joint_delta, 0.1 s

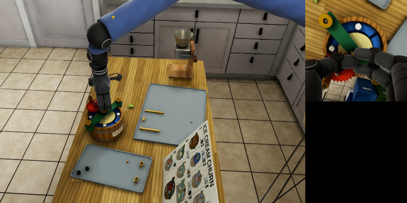R joints 103 19 -126 71 -62 23 30, 947 -161 149, -1 3 -100, -41 91 3, 0, tips 0 -7 157, 15 5 159, -15 5 159. Torso joints 873. Base. Camera 581 627 947, 14 -73 -67, -98 -20 1

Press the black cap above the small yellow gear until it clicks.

R499499495500506501503500t500516490i500487492m500487492 B500500500
